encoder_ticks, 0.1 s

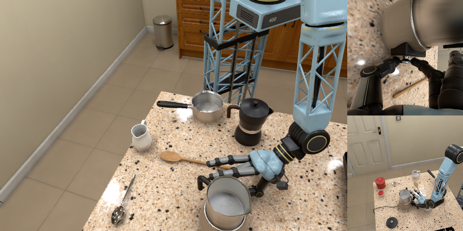R joints 34 65 8 100 78 -53 5, 603 -507 49, -8 -77 -63, -51 -52 69, 26, tips 0 -25 175, 30 114 166, 0 24 177, -30 115 165. Torso joints 750. Camera 865 -803 786, -64 26 -72, 44 90 -6
2434,2786,2140,3182,2936,1449,2105,26,0,-25,175,30,114,166,0,24,177,-30,115,165,750

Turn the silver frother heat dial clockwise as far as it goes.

2468,2761,2156,3207,2905,1510,2141,11,0,-19,173,30,106,171,0,13,174,-30,107,170,750
